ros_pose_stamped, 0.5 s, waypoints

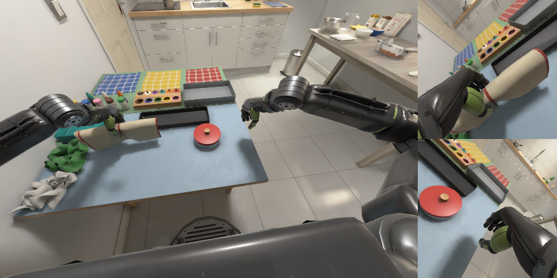R 462 -220 118, -1 0 -100, 99 16 -1, 28, tips 15 25 125, 21 69 125, 4 69 125, -13 68 122, -27 71 109. L 516 290 101, 5 -1 -100, -100 1 -5, 36, tips 17 -17 125, 22 -68 126, 4 -67 126, -12 -65 122, -28 -63 109. Base. Camera 96 -10 517, 60 -9 -79, -14 -99 0
right_pose: {position: {x: 0.4617, y: -0.2197, z: 0.1185}, orientation: {x: -0.648, y: -0.762, z: 0.003, w: 0.003}}
right_gripper: {position: 0.0284}
right_thumb: {thumb_x: 0.0154, thumb_y: 0.0252, thumb_z: 0.1246}
right_index: {index_x: 0.0209, index_y: 0.0688, index_z: 0.1255}
right_middle: {middle_x: 0.0040, middle_y: 0.0685, middle_z: 0.1255}
right_ring: {ring_x: -0.0127, ring_y: 0.0685, ring_z: 0.1219}
right_little: {little_x: -0.0274, little_y: 0.0711, little_z: 0.1095}
left_pose: {position: {x: 0.5165, y: 0.2899, z: 0.1006}, orientation: {x: -0.704, y: 0.710, z: -0.020, w: 0.015}}
left_gripper: {position: 0.0356}
left_thumb: {thumb_x: 0.0166, thumb_y: -0.0168, thumb_z: 0.1248}
left_index: {index_x: 0.0216, index_y: -0.0681, index_z: 0.1258}
left_middle: {middle_x: 0.0037, middle_y: -0.0666, middle_z: 0.1256}
left_ring: {ring_x: -0.0125, ring_y: -0.0652, ring_z: 0.1220}
left_little: {little_x: -0.0279, little_y: -0.0631, little_z: 0.1093}
base: {forward: 0.0000, left: 0.0000, turn_left: 0.000}

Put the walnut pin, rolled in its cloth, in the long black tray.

right_pose: {position: {x: 0.4620, y: -0.2204, z: 0.1181}, orientation: {x: -0.648, y: -0.762, z: 0.003, w: 0.004}}
right_gripper: {position: 0.0283}
right_thumb: {thumb_x: 0.0153, thumb_y: 0.0249, thumb_z: 0.1246}
right_index: {index_x: 0.0208, index_y: 0.0694, index_z: 0.1255}
right_middle: {middle_x: 0.0041, middle_y: 0.0687, middle_z: 0.1251}
right_ring: {ring_x: -0.0127, ring_y: 0.0685, ring_z: 0.1218}
right_little: {little_x: -0.0274, little_y: 0.0712, little_z: 0.1095}
left_pose: {position: {x: 0.6221, y: 0.1317, z: 0.1037}, orientation: {x: -0.708, y: 0.706, z: 0.001, w: -0.002}}
left_gripper: {position: 0.0210}
left_thumb: {thumb_x: 0.0173, thumb_y: -0.0483, thumb_z: 0.1169}
left_index: {index_x: 0.0209, index_y: -0.0523, index_z: 0.1215}
left_middle: {middle_x: 0.0040, middle_y: -0.0580, middle_z: 0.1226}
left_ring: {ring_x: -0.0120, ring_y: -0.0610, ring_z: 0.1209}
left_little: {little_x: -0.0278, little_y: -0.0623, little_z: 0.1092}
